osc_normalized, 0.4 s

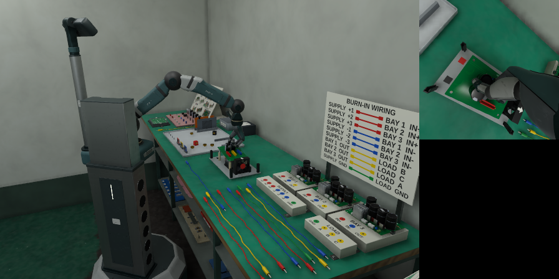R 242 -511 914, -29 54 -79, 38 -69 -61, 0, tips 59 54 111, 20 44 120, 5 35 74. Base. Camera -1328 -917 1527, 90 30 -33, 31 -95 -3

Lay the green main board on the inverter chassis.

[0.000, -0.001, -0.022, 0.000, 0.000, 0.000, 1.00, 0.000, 0.000, 0.000, 0.000, 0.000, 0.000, 0.000, 0.000, 0.000, 0.000, 0.000, 0.000]
